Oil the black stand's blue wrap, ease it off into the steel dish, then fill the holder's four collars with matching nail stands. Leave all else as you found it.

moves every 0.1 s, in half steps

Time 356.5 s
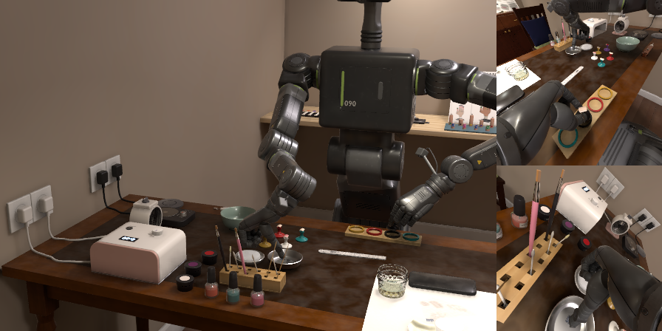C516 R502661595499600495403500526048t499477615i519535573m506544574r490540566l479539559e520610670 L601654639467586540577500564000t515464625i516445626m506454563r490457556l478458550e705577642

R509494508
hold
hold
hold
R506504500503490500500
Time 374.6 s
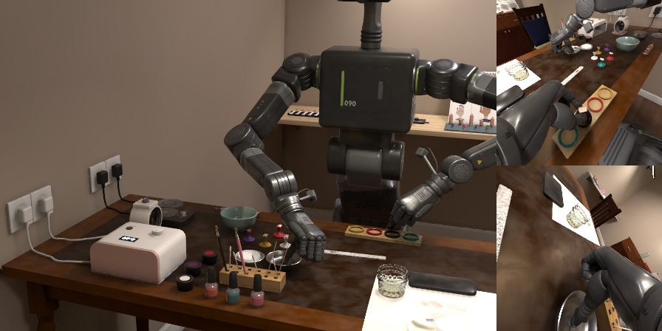C516 R537664583493596474566485426047t497477615i519535573m506544574r490540566l479539559e495610684 L601654639467586540577500564000t514463625i516445626m506454563r490457556l478458550e705577642

R500504503482504519500
R500504503483504517500
R499504501482504516500
R499504501481502517500
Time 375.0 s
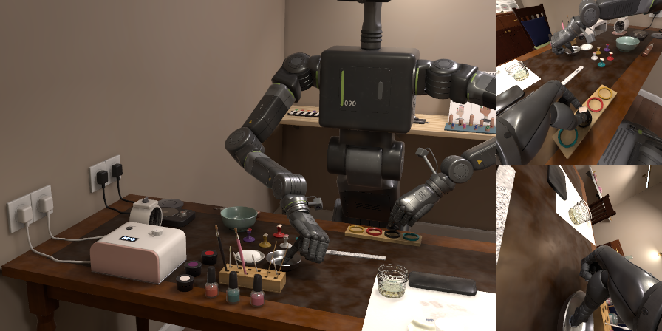C516 R536664583480590462566484426047t497478615i519535573m506544574r490540566l479539559e496614688 L601654639467586540577500564000t514463625i516445626m506454563r490457556l478458550e705577642

R499504501482504519500
R500502500483504517500
R500502500482504516500
R500502500481504517500
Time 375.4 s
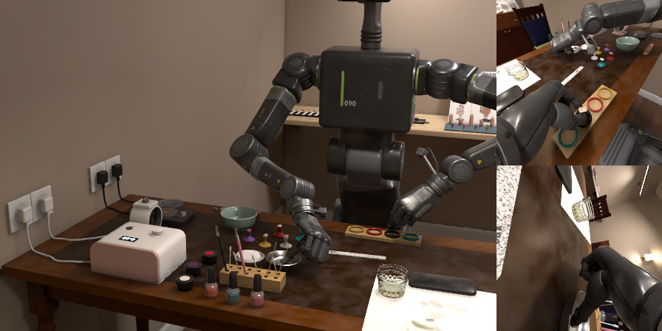C516 R536665582467581452566483427047t497478615i519535573m506544574r490540566l479539559e500620692 L601654639467586540577500564000t514463625i516445626m506454563r490457556l478458550e705577642

R499504501482504519500
R497504500485504513500
R496502498
R493502498
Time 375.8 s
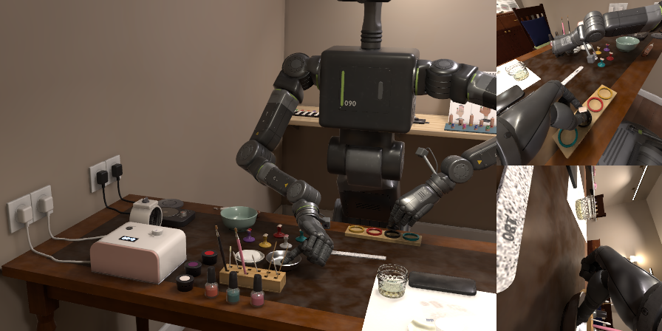C516 R535665582459573445566482427046t496478615i519535573m506544574r490540566l479539559e504625695 L601654639467586539577500564000t514463625i516445626m506454563r490457556l478458550e705577642

R492500497
R492500497500500500500
R495500497
R495500497
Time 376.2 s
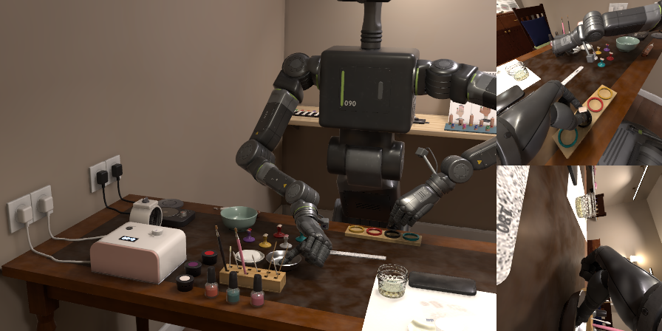C516 R534665581458573446566483427046t496478615i519535573m506544574r490540566l479539559e504624694 L601654639467586539577500564000t514463625i516445626m506454563r490457556l478458550e705577642

R495500497
R495500497
R495498497
R495498497
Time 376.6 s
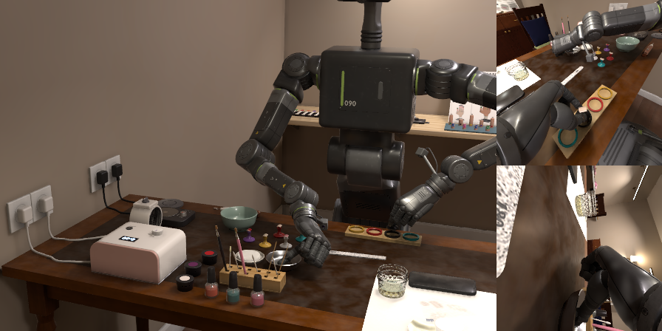C516 R533665580459573446566483427046t496478615i519535573m506544574r490540566l479539559e504624694 L601654639467586539577500564000t514463625i516445626m506454563r490457556l478458550e705577642

hold
hold
hold
R499490501
R499482501
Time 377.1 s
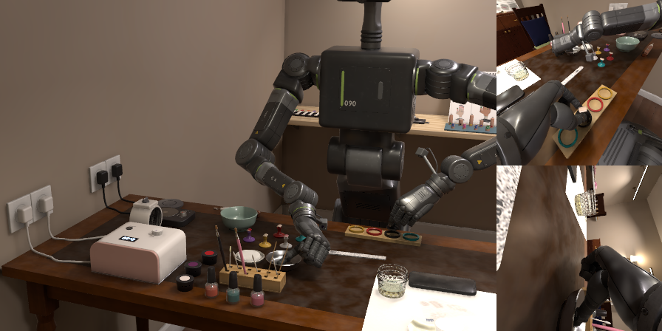C516 R533665580459573446566482427046t497478615i519535573m506544574r490540566l479539559e503623693 L601654639467586540577500564000t514463625i516445626m506454563r490457556l478458550e705577642

R499478501504498496500
R500482503510498491500
R500484503517496483500
R500486503523496477500
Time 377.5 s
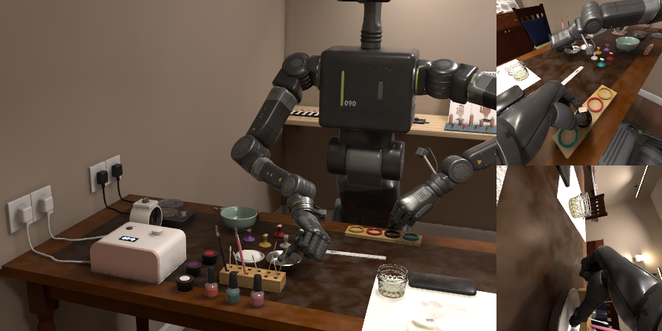C516 R534661580465579450566483426046t497478616i519535573m506544574r490540566l479539559e499619691 L601654639467586540577500564000t514463625i516445626m506454563r490457556l478458550e705577642

R497486503527496476500
R500488503527494476500
R497488503526494475500 Lt503486495i502513495
R500488503526494475500
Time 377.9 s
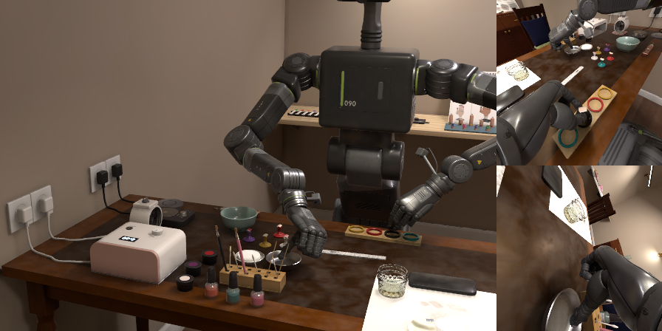C516 R534660581481592466566486426046t497478616i519535573m506544574r490540566l479539559e494610685 L601654639467586540577500564000t515463625i516445626m506454563r490457556l478458550e705577642

R500488503526496475500
R500488503525496477500
R500490503521496481500
R501492501514496485500
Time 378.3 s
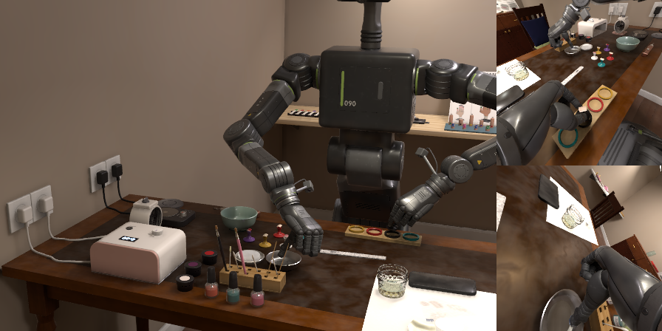C516 R534658582497599483566489426046t497478616i519535573m506544574r490540566l479539559e495605680 L601654639467586540577500564000t515463625i516444626m506454563r490457556l478458550e705577642

R501496501506498492500
hold
hold
hold
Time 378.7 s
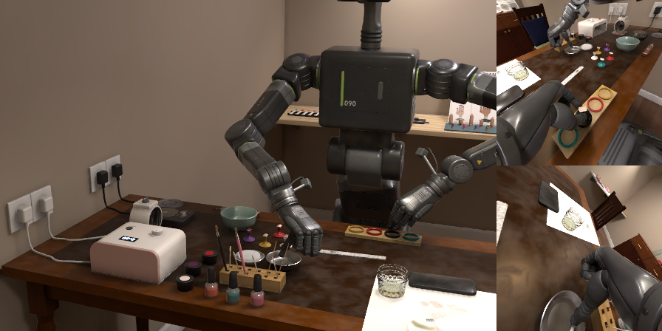C516 R535658582501599486566489426046t497478616i519535573m506544574r490540566l479539559e496605679 L601654639467586540577500564000t515463625i516444626m506454563r490457556l478458550e705577642

R500480506506510498500
R501464510512520495500
R499464511512528492500
R496480514510532491500
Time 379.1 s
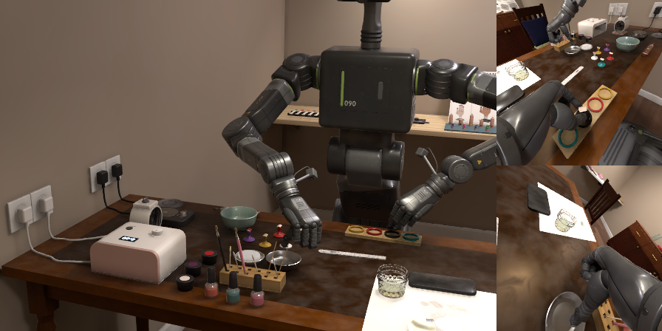C516 R535652584503600493554492416046t497478616i519535573m506544574r490540566l479539559e494603679 L601654639467586540577500564000t515463625i516444626m506454563r490457556l478458550e705577642

R495488515510534491500
R493492517509534489500e487500512
R492496515508534488500
R492498515508534488500
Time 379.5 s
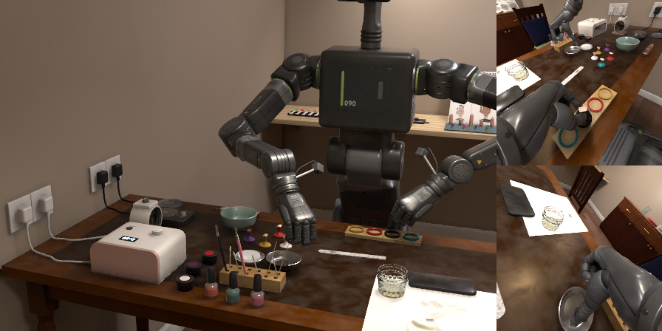C516 R534651586509600498533495406046t497478616i519535573m506544574r490540566l479539559e491604682 L601654639467586540577500564000t515463625i516444626m506454563r490457556l478458550e704577642

R492498515508534488500
R489496512506534489500
R485498513505536490500
R484498512502536490500
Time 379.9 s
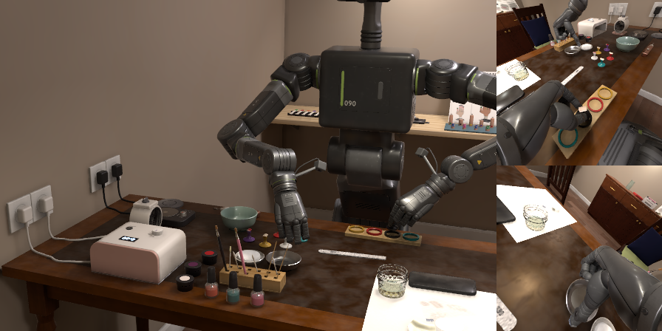C516 R532651589518598499504498400046t497478616i519535573m506544574r490540566l479539559e490606686 L601654639467586540577500564000t515463625i516444626m506454563r490457556l478458550e704577642

R482496510499536490500
R482496510499536490500
R481498509499536490500
R478498509499536490500
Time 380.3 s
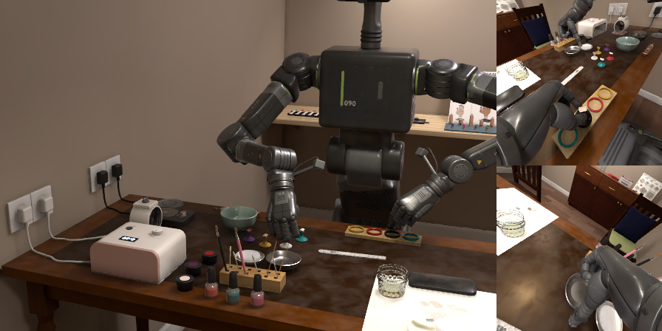C516 R528651591524597492477498403046t497478616i519535573m506544574r490540566l479539559e490610690 L601654639467586540577500564000t515463625i516444626m506454563r490457556l478458550e704577642

R478498509498536491500
R478498509496534493500 L499492499
R478498509496534493500e501512513 L494470487
R477498507496536493500 L485448471
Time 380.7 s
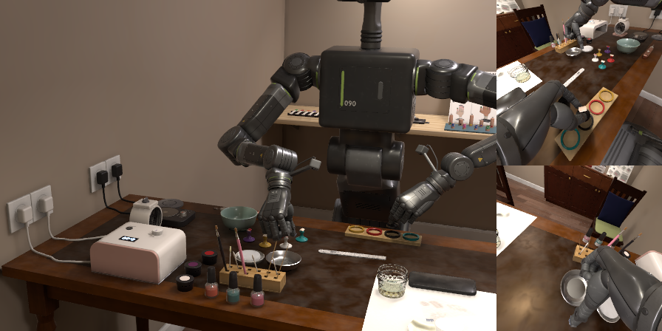C516 R524651592527595483452498412046t497478616i519535573m506544574r490540566l479539559e490614694 L600650636467586539577500564000t515463625i516444626m506454563r490457556l478458550e704575641

R476500506496536493500 L468448448500498500500
R477500504496536493500 L453464429500496500500
R477502504496536496500 L441480416500496500500
R477500504496536496500 L437490411500494500500e432490445
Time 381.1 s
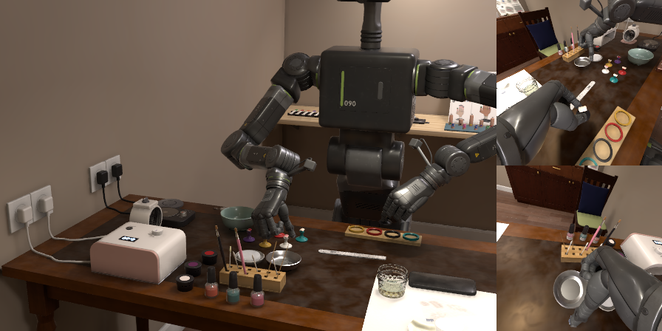C516 R518651592525593474430499428046t497478616i519535573m506544574r490540566l479539559e492617696 L590644621466586539575500566000t515463625i516444626m506454563r490457556l478458550e697571633

R477502507495536494500 L437496411500494500500e431492449
R476500506493536495500 L436496410499494501500e426496453
R476504506495536497500 L431498419499494501500
R477500504495536497500 L424498426497492500500
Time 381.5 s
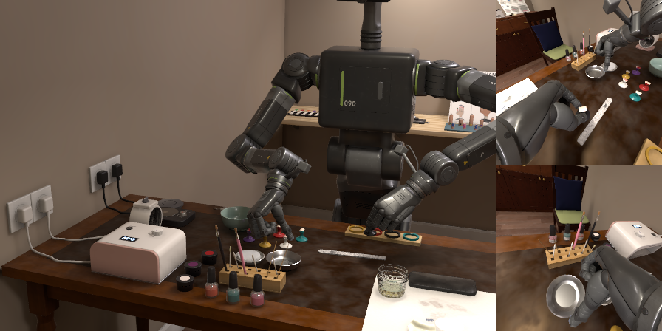C516 R513651592520591463414499450046t497478616i519535573m506544574r490540566l479539559e496620696 L575644602464585538572500569000t515463625i516444626m506454563r490457556l478458550e681570622

R477504504495536497500 L414500440499492499500
R476506503495536497500 L405502450500492500500e404512470
R473514500495534497500 L399506464499492501500e397510474
R475524496493528498500 L395506472497492500500e396510482
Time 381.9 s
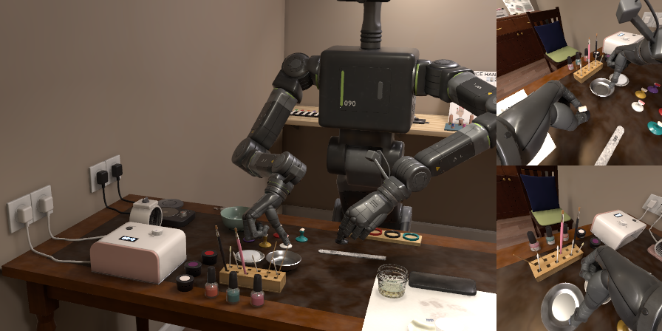C516 R507654592512589455404500473046t497478616i519535573m506544574r490540566l479539559e501623695 L555645591462586536569500573000t515463625i516444626m506454563r490457556l478458550e661573616

R478534493494518500500 L392506478499494499500e396516491
R482536489496510498500 L394506479499494501500e391520498
R491532492 L399512485499494501500t501487496
R496522498 L406514490497494500500
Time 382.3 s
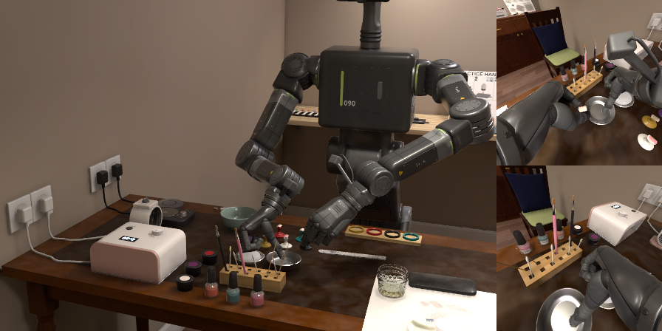C516 R504662590510587453402500480046t497478616i519535573m506544574r490540566l479539559e504624694 L532647587461586534566500575000t515463625i516444626m506454563r490457556l478458550e639577615

R500512503 L427522506
L451528517
L473530518
L488526513500498500500
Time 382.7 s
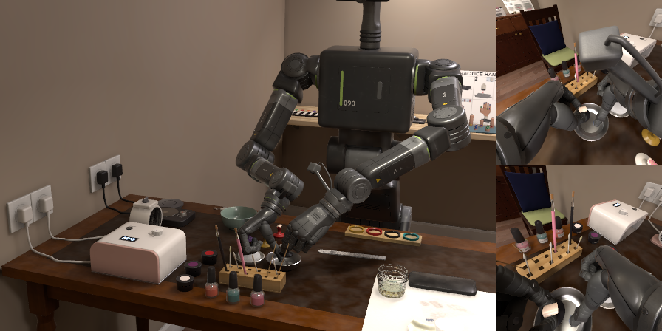C516 R504663590510587453402500479046t497478616i519535573m506544574r490540566l479539559e504625695 L522653589461586533565500576000t515463625i516444626m506454563r490457556l478458550e626583618

L498516507
hold
hold
hold
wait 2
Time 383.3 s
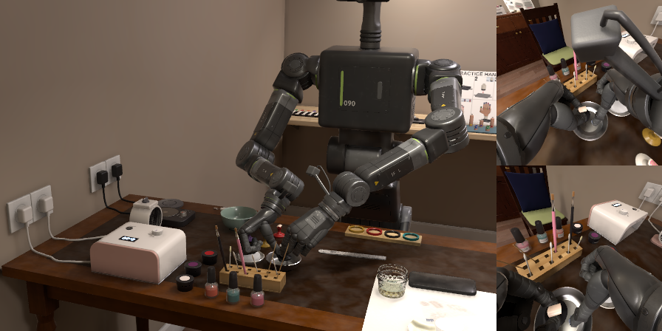C516 R504663590510587453402500479046t497478616i519535573m506544574r490540566l479539559e504625695 L522654590461586533565500576000t515463625i516444626m506454563r490457556l478458550e625584618

R504496502 L505496503
hold
hold
hold
R497498497 L502502506
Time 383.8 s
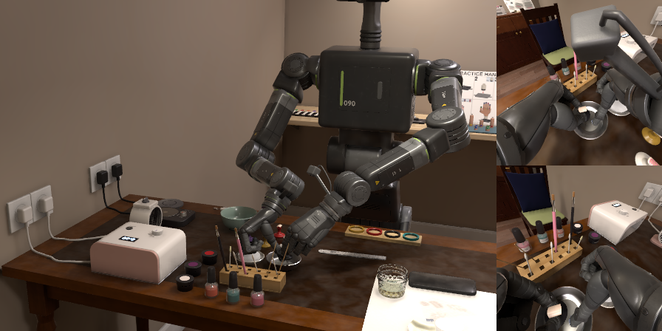C516 R504663590510587453402500479046t497478616i519535573m506544574r490540566l479539559e504625695 L523654590461586533565500576000t515463625i516444626m506454563r490457556l478458550e626583618

R493498495 L506508510
R492498494 L505510509
R492500497 L502510506
R496500498e493494495
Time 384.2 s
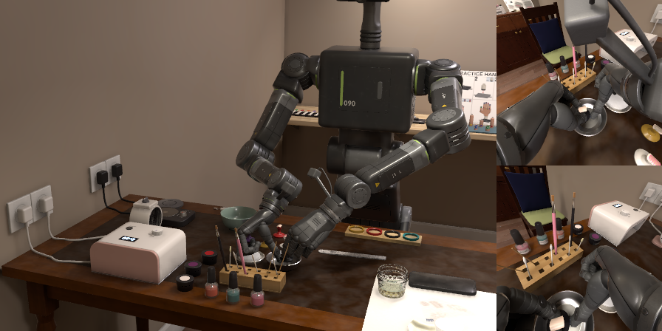C516 R503663588510587453402500479046t497478616i519535573m506544574r490540566l479539559e504624694 L523657591461586533565500576000t515463625i516444626m506454563r490457556l478458550e626584618

hold
hold
hold
L503502500
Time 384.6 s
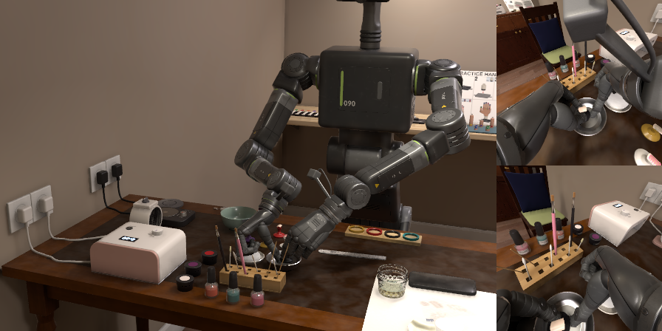C516 R502663588510587453402500479046t497478616i519535573m506544574r490540566l479539559e503623694 L523657591461586533565500576000t515463625i516444626m506454563r490457556l478458550e626585618

L503508500
L501510501
L501508504
L501506504
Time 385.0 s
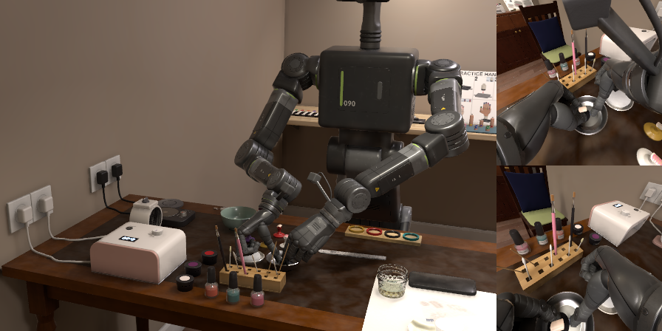C516 R502663588510587453402500479046t498478616i519535573m506544574r490540566l479539559e503623694 L523659591461586533565500576000t514463625i516444626m506454563r490457556l478458550e626587619

L500504503e496500501
L500502503e494500500
R500496500 L500500503e496502501
Le497502503
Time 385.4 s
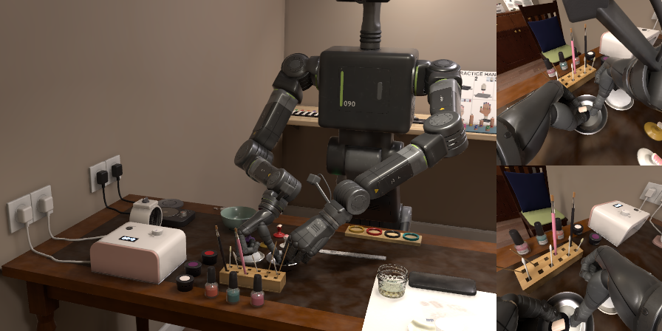C516 R502663588510587453402500479046t497478616i519535573m506544574r490540566l479539559e503624694 L523660591461586533565500576000t514463625i516444626m506454563r490457556l478458550e625587619

hold
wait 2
L501498501
hold
hold
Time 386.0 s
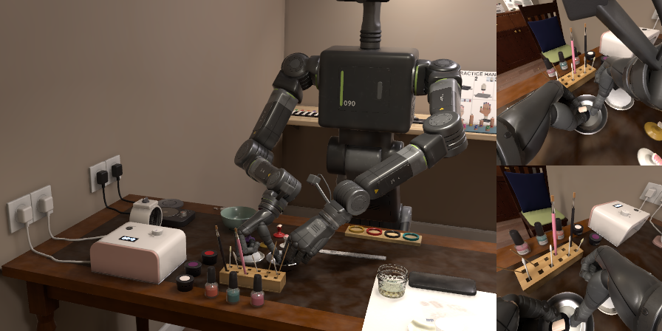C516 R502663588510587453402500479046t497478616i519535573m506544574r490540566l479539559e503623694 L523661591461586533565500576000t514463625i516444626m506454563r490457556l478458550e625587619

hold
R500494506
R498490507 L501496501
R497488505 L503488500
R498488504 L506478500
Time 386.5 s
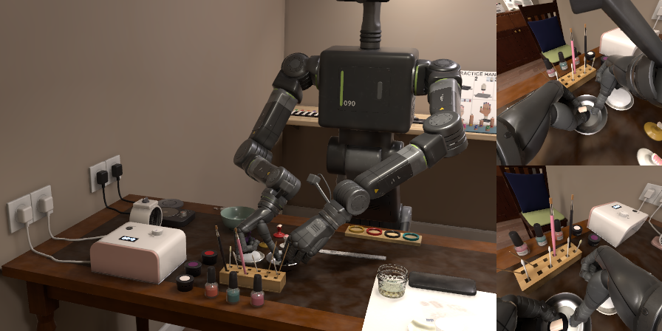C516 R502662589510587453402500479046t497478616i519535573m506544574r490540566l479539559e502623694 L523660591461586533565500576000t514463625i516444626m506454563r490457556l478458550e625586619

R500488503 L510464496
R501488501 L520458496
R501488501499500501500 L551464500500504500500
R501488501496500501500 L582482511500508500500e583478482
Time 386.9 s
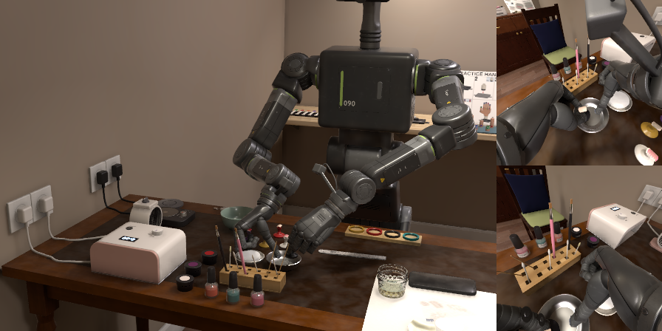C516 R501660589510587452402500479046t497478616i519535573m506544574r490540566l479539559e502623694 L528653591462586534565500576000t514463625i516444626m506454563r490457556l478458550e632581616

R503490503492500499500 L600492516501510501500e599484487
R504488502490500498500 L606496521501512501500
R503488503490500498500 L608498522500512500500t503486495
R501488501487500498500 L602502522500512500500
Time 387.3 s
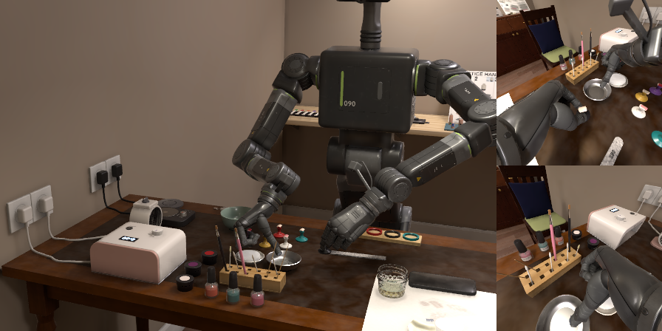C516 R502658589511584447402500479046t497478616i519535573m506544574r490540566l479539559e501624697 L550652594464586536571500571000t515463625i516444626m506454563r490457556l478458550e653578615

R504490499485500498500 L581516516500510500500
R509492498483500496500 L557532513501508499500
R511494498483500496500 L529540509
R510494496485500498500 L510538505
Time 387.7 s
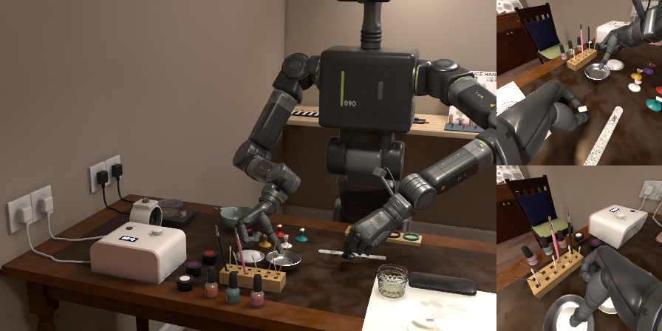C516 R504656588513577437402500480046t497478616i519535573m506544574r490540566l479539559e501626700 L563658597466586538575500567000t515463624i516444626m506454563r490457556l478458550e665584619

L501528501
R503496500 L499516501
hold
hold
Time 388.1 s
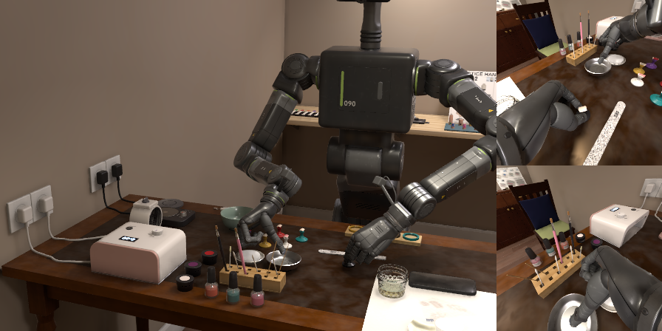C516 R504655588513575435402499480046t497478616i519535573m506544574r490540566l479539559e502627700 L563663597466586539575500567000t515463624i516444626m506454563r490457556l478458550e664587620

hold
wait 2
R497500503 L499498501
Le496496498
hold
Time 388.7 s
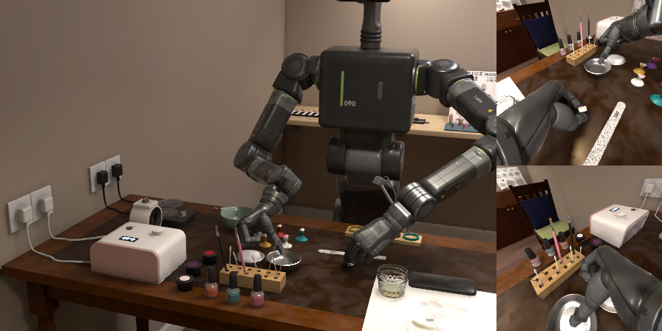C516 R504656588513575435402499480046t497478616i519535573m506544574r490540566l479539559e502627701 L563663597466586539575500567000t515463624i516444626m506454563r490457556l478458550e664587620

hold
hold
L500498503t501493498i501507498
Lt500499500i500500501
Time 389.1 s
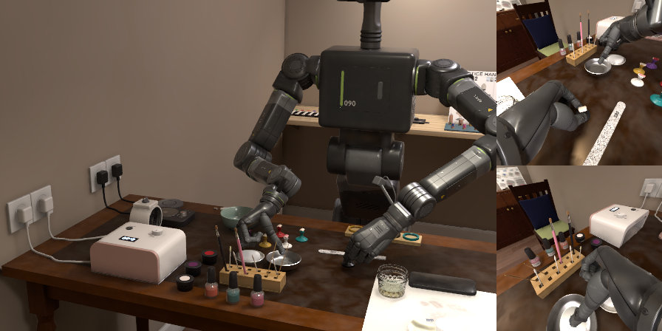C516 R504656588513575435402499480046t497478616i519535573m506544574r490540566l479539559e502627701 L563663597466586539575500567000t515463625i516444626m506454563r490457556l478458550e663587619

Lt500501500i500499500
Lt500502500i500499500
Lt500502500i500498499
Lt500501499i499493500
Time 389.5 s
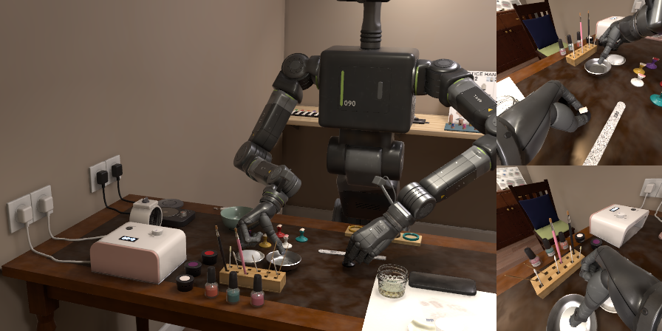C516 R504656588513575435402499480046t497478616i519535573m506544574r490540566l479539559e502627701 L563663597466586539575500567003t515467625i516445626m506454563r490457556l478458550e663587619

Lt500507499i498485499m500501504r500501502l500501503
Lt500513499i498479497m500502507r500502506
Lt500510500i499486497m500501507r500501505l501502506
Lt500504500i500495499m500499504r500501503l500501503
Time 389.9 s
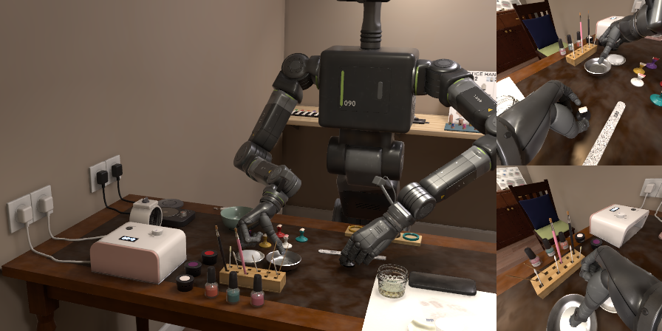C516 R504656588513575435402499480046t497478616i519535573m506544574r490540566l479539559e502627701 L563663597466586539575500567021t515478624i514426624m506456570r490459561l478460555e663587619

Li501502501m500500505r500500502
Lm500500502r500500502l500500502
Lm500500502r500500502
Lm500500502r500500502
Lm500500502r500500502l500500502
hold
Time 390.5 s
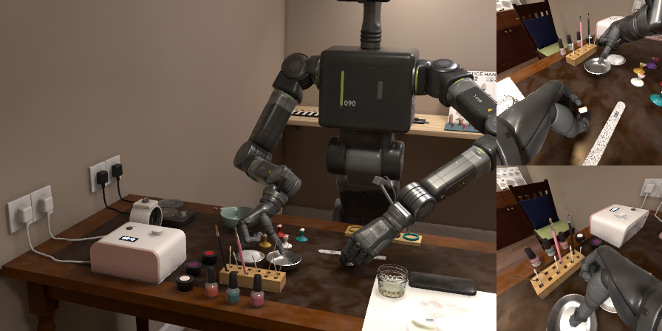C516 R504656588513575435402499480046t497478616i519535573m506544574r490540566l479539559e502627701 L563663597466586539575500567019t515477624i515429625m506456574r490459565l478461558e663587619

Lr500501501l501500501
Lr500501501l501500501
L501496501
L504492499
L509478495
L515462487
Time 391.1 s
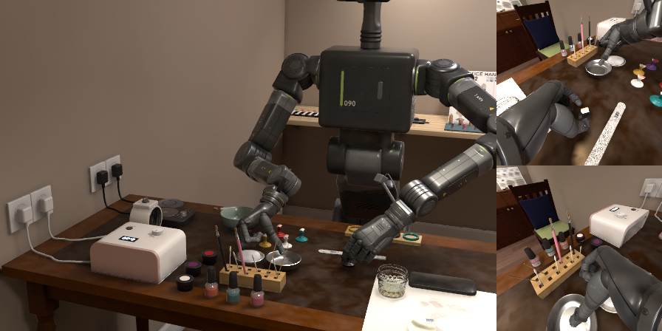C516 R504656588513575435402499480046t497478616i519535573m506544574r490540566l479539559e502627701 L564660596466586539575500566019t515477624i515429625m506456574r490460566l479461560e664586619

L515452484
L513450488
L507460493
L503480497
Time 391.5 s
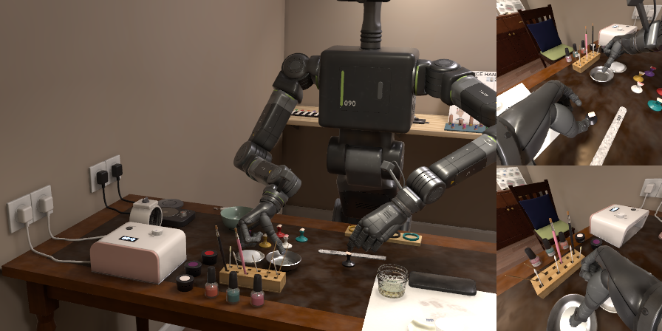C516 R504656588513575435402499480046t497478616i519535573m506544574r490540566l479539559e502627701 L567651593466586538575500567019t515477624i515429625m506456574r490460566l479461560e668581619

hold
hold
L473498497501500501500t500498500i500503500e475502493
L444496491503500503500t500496500i500505500e450510488
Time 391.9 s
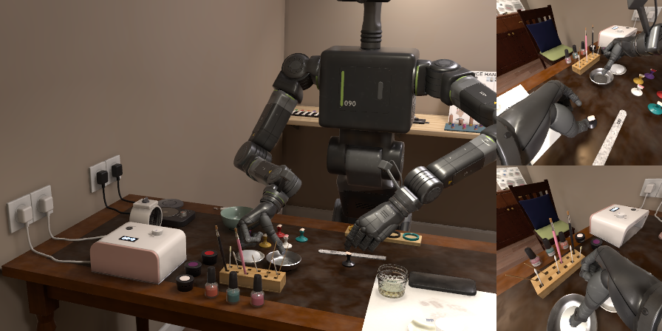C516 R504656588513575435402499480046t497478616i519535573m506544574r490540566l479539559e502627701 L563651592465585539575500567018t515476624i515430626m506456574r490460566l479461560e667581619

R499498501499500499500 L424494487504502504500t500496500i500505500e433518490
L420494485t500496500i500505500
L417494485503502503500t500496500i500505500
L420494485504502504500t500496500i500505500
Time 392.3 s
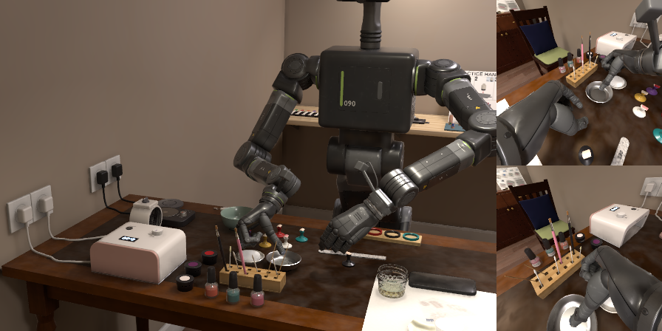C516 R504656588514574434402500480046t497478616i519535573m506544574r490540566l479539559e502627701 L546650589464583543576499565010t515471624i516437626m506456574r490460566l479461560e651585617

L420494485t500496500i500506500
L421494487501500504500t500496500i500506500
L429498499501502504500t500496500i501506500
L443504511503500503500t500496500i501506500
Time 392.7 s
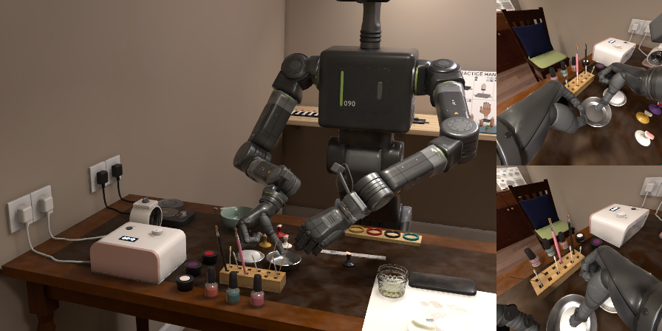C516 R504656588514574434402500480046t497478616i519535573m506544574r490540566l479539559e502627701 L530650587462581545577500564001t515466624i516444626m506456574r490460566l479461560e633590619

L460506522t500496500i501506500
L479506527t500496500i501505499e486496502
L487506530t499496500e496494498
L488506529t500496500e496498498
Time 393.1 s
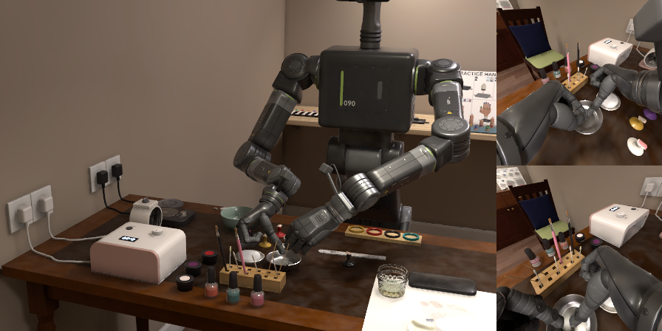C516 R504656588514574434402500480046t497478616i519535573m506544574r490540566l479539559e502627701 L524652592462581545576500565000t515462624i517449625m506456574r490460566l479461560e628590620

L493504519t500495500
Lt500497500
Lt500495498i500505498m500501499r500500499l500500499
Lm500501497r500500497l500500498
Li500505499l500500497
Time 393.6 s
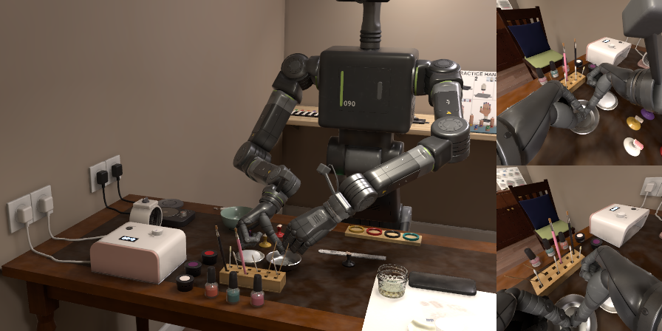C516 R504656588514574434402500480046t497478616i519535573m506544574r490540566l479539559e502627701 L523652594462581545576500565000t515460624i517449625m506457573r490460565l479461559e628590620

Lm500500497r500500497
Li501505499m500500497r500499498l500500498
hold
Lr500499499l500499499
hold
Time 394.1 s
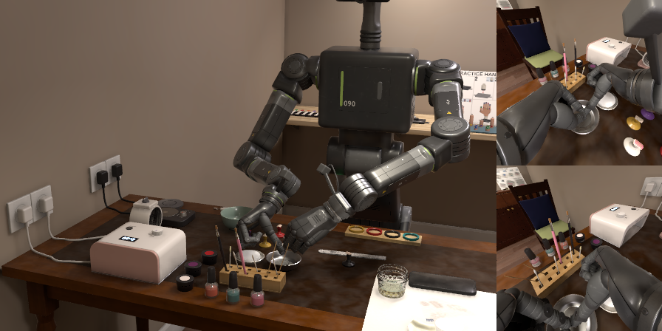C516 R504656588514574434402500480046t497478616i519535573m506544574r490540566l479539559e502627701 L524652594462581545576500565000t515461624i517449625m506457569r490459561l478460556e628590620

L503498500m500499499
Lr500500499
Lt501496499i501503499
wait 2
Lt500495499
Lt500495499i500501500m500500502r500500501l501501501
Lt500495499i499500500r500500502
